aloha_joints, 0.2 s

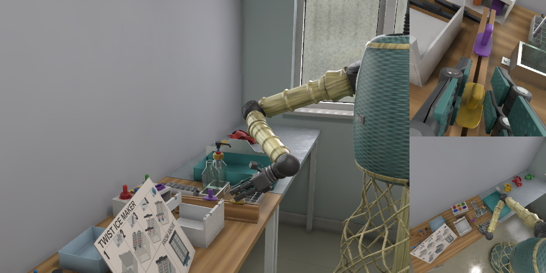R joints 64 40 76 129 6 107 115, 609 -132 908, 75 -33 -57, -41 -91 0, 26. Torso joints 787. Camera 908 1301 1545, -12 -96 -27, -99 12 -1
[1.120, 0.690, 1.325, 2.251, 0.107, 1.873, 2.013, 0.23, 0.787]

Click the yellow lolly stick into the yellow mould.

[1.120, 0.691, 1.325, 2.250, 0.107, 1.872, 2.013, 0.00, 0.787]
